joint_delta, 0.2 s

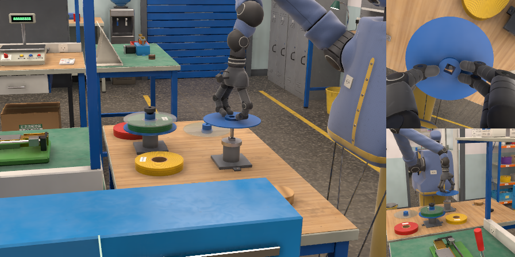R joints 137 23 -125 128 -52 22 -102, 593 -54 171, 6 3 -100, 37 -93 0, 39, tips 0 -35 160, 15 28 161, -15 27 161. Torso joints 603. Camera 1161 1610 676, -24 -92 -30, -97 25 1

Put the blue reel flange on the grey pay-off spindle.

R496503498505501493496485t500509496i500493498m500493497
